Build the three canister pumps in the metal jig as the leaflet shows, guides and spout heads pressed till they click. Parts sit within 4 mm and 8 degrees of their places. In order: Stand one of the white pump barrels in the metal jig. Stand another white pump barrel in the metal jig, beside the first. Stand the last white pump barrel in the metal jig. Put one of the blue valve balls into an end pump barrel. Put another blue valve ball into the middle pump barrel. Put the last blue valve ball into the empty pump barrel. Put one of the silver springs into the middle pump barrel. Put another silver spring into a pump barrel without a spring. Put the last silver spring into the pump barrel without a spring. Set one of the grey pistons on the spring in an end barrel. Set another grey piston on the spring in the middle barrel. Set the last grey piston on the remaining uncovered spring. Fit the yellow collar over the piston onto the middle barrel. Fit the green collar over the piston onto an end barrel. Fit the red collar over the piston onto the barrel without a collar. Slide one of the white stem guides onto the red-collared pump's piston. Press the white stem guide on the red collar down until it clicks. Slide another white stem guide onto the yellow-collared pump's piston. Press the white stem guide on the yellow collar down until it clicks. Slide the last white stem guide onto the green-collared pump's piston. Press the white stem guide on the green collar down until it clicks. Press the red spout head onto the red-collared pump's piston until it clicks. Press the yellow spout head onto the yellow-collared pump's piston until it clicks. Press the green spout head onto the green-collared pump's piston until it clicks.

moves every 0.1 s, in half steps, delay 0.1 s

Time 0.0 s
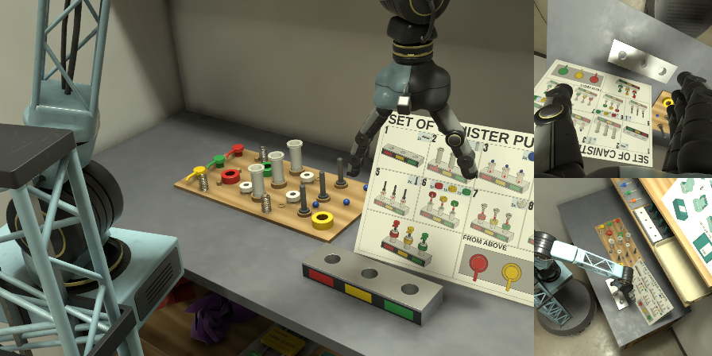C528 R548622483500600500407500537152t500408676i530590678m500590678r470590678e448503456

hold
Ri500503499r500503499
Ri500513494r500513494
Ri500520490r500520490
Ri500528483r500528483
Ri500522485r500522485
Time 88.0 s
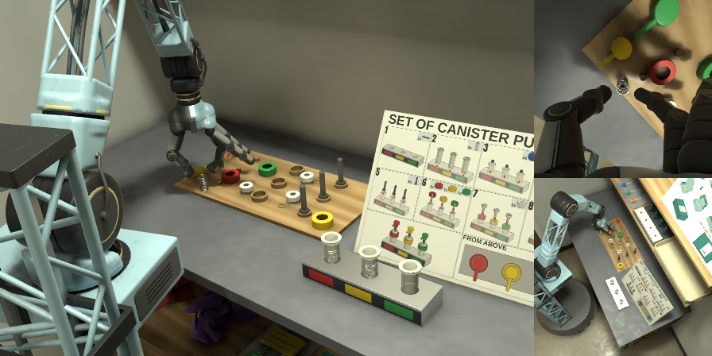C528 R441677599500600500599500516035t500470676i530619662m500528678r470623659e433518530

R500526500t500504500
R500514500m500496500
R500506500t500504500m500496500
Rt500504500m500496500
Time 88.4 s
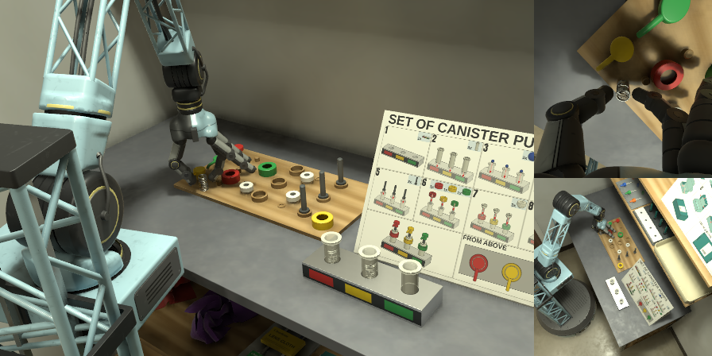C528 R441681599500600500599500516027t500474675i530619662m500524678r470622659e433519532

Rt500504500m500496500
Rt500504500m500496500
Rt500504500m500496500
Rt500500501m500499500
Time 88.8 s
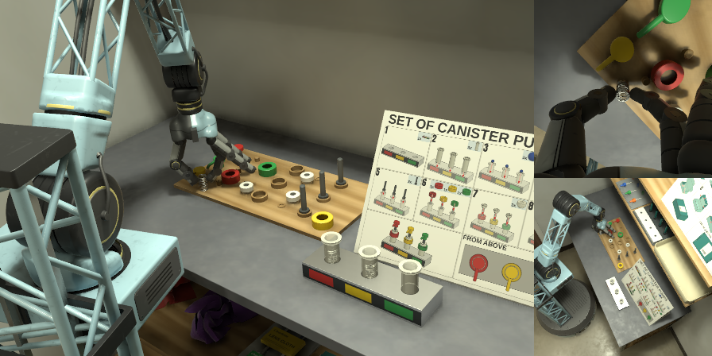C528 R441681599500600500599500516020t500477676i530619662m500520678r470622659e433519532

Rt500504499i500504496m500492497r500501499
Rt500508497i500500499m500486494r500497503
R500496500t500511495i500496503m500483493r500493506
R500484500i500495504r500491507
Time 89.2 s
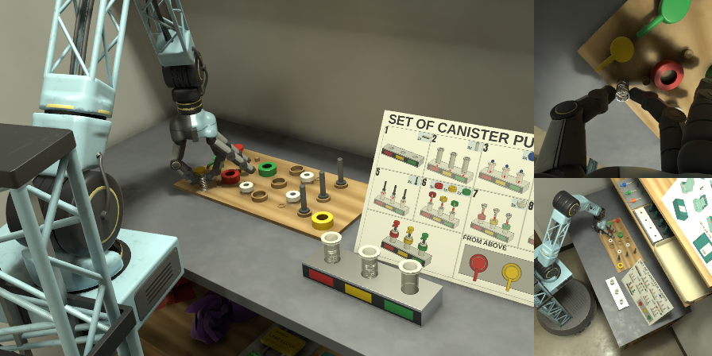C528 R441681599500600500599500516017t500478675i530614666m500518677r470619662e433519532

R503468495t500511496i500496503m500484494r500491507
R513452480i500497502r500493505
R529448459r500495503
R547458433e517466430
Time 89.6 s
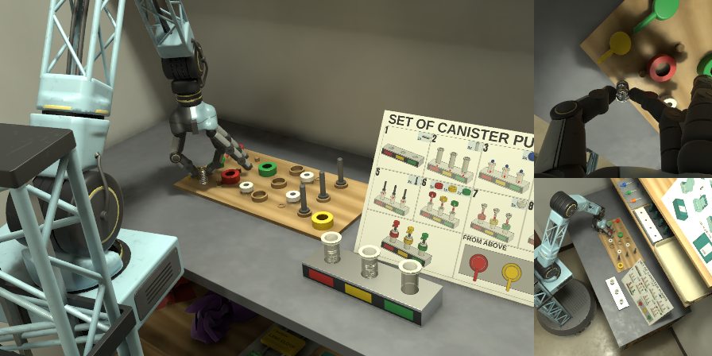C528 R444673595501600501599499517016t500479675i530609670m500518677r470609669e432514524

R560474413i500497502r500496502e521468428
R566482402r500494504
R568482404r500493504
R568482404
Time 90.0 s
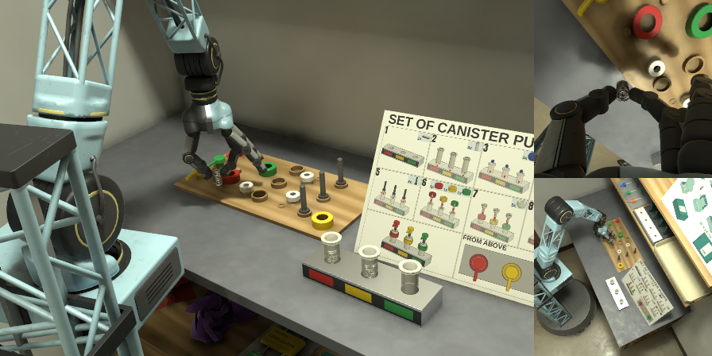C528 R456668577501600501599499517016t500479675i530606671m500518677r470604673e436508510

R572482406
R572482406r500498501
R573484407
R573484407
